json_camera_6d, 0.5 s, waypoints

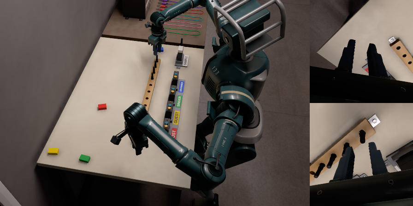R 14 -293 1645, 0 67 74, 60 -60 54, 27. L -69 174 1100, -2 66 75, -42 -69 59, 23. Base. Camera 1995, 1 -66 -75
{"right": {"position": [0.014, -0.293, 1.645], "rotation": [-0.803, -0.441, 0.401, 0.596, -0.598, 0.536], "gripper": 0.027}, "left": {"position": [-0.069, 0.174, 1.100], "rotation": [-0.906, 0.303, -0.295, -0.422, -0.687, 0.591], "gripper": 0.023}, "base": [0.000, 0.000, 0.000]}

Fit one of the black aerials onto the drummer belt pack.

{"right": {"position": [0.011, -0.296, 1.648], "rotation": [-0.818, -0.431, 0.382, 0.575, -0.611, 0.544], "gripper": 0.027}, "left": {"position": [-0.068, 0.175, 1.100], "rotation": [-0.906, 0.303, -0.295, -0.422, -0.687, 0.591], "gripper": 0.023}, "base": [0.000, 0.000, 0.000]}
